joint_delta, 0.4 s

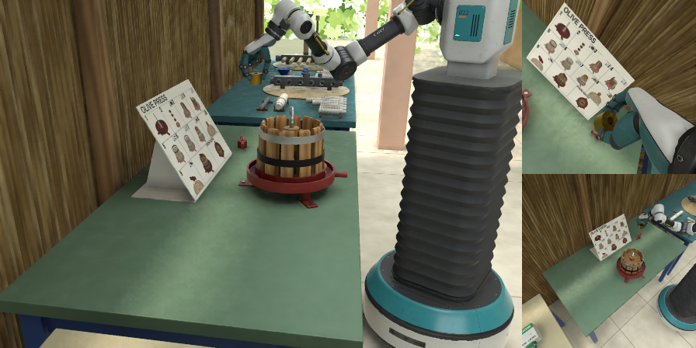R joints 33 42 95 15 -99 41, 500 -531 287, -1 0 -100, 67 -74 0, 30, tips 16 24 124, 24 68 125, 7 69 125, -11 42 56, -22 42 51. Torso joints 368. Base. Camera 1734 495 560, -72 -59 -36, -63 78 0

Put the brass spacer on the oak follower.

R563408501541516287485t502524492i498486496m499487495r500500500l500500500
